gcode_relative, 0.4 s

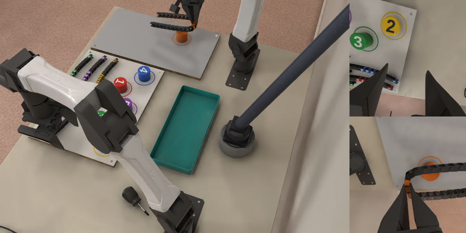R 252 -339 906, -20 -1 -98, 98 6 -20, 9. L 413 202 909, -6 -1 -100, -2 100 0, 75. Camera -69 657 1824, 21 -54 -81, -93 -36 0

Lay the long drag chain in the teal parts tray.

T1 G91 G1 X7.7 Y33.7 Z10.8 A-0.1 B1.0 C11.2 S0.0
T2 G91 G1 X0.0 Y-0.1 Z0.0
